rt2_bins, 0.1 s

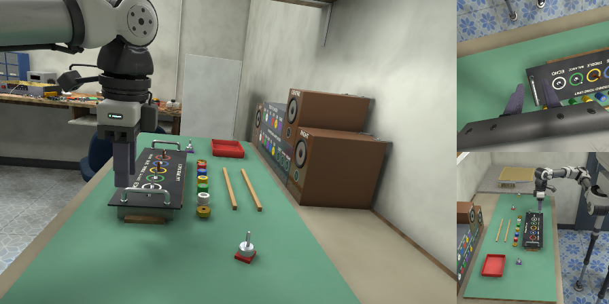R 555 -174 99, 1 7 -100, 16 98 7, 35. Base. Camera 579 -616 272, 29 92 -27, 95 -27 12

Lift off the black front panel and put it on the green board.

0 128 127 125 129 128 127 173 128 128 128
